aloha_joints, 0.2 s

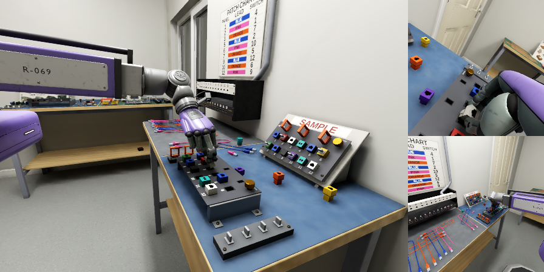R joints -12 85 32 -44 -80 101, 619 -18 80, 18 -8 -98, 17 -98 11, 14, tips 14 33 122, 23 62 122, 7 62 123, -8 29 65, -17 31 56. Torso joints 692. Base. Camera 488 -483 285, 23 93 -29, 97 -24 2
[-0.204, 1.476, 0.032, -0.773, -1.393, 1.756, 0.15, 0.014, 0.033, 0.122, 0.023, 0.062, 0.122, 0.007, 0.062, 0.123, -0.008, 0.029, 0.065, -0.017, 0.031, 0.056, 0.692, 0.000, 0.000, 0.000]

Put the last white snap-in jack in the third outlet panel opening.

[-0.208, 1.473, 0.040, -0.770, -1.424, 1.755, 0.00, 0.015, 0.051, 0.115, 0.022, 0.055, 0.121, 0.006, 0.051, 0.118, -0.008, 0.029, 0.063, -0.016, 0.031, 0.057, 0.692, 0.000, 0.000, 0.000]
